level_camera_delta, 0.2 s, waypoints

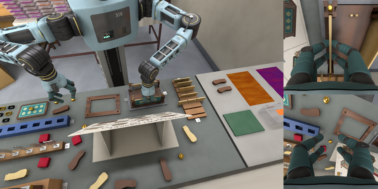R -353 510 347, 0 100 0, 88 0 48, 33, tips 19 -25 131, 19 25 131, -19 25 131, -19 -25 131. L 27 631 408, 0 100 -1, -18 1 98, 0, tips 18 6 130, 19 -8 131, -19 -8 130, -19 7 130. Base. Camera 691, 0 82 57, 100 1 0

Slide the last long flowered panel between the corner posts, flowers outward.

R500500500500500500499t500500500i500501500m500499499r500500500 L500499500500500500500t500502500i500498500m500498500r500502500 B500500500
